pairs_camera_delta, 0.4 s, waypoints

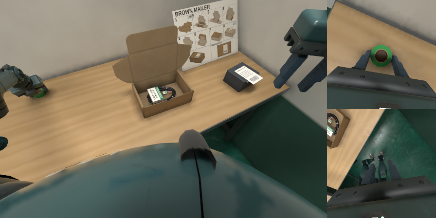R 259 -53 301, 0 59 81, 98 17 -13, 36. L -630 -86 754, -29 18 94, 81 -48 34, 60. Base. Head 9 54. Camera 579, 0 -59 -81

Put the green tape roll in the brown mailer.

R: position x=+0 y=+0 z=+0 | L: position x=+0 y=+0 z=+0 grip=-13 | base forward=+0 left=+0 turn_left=+0.0
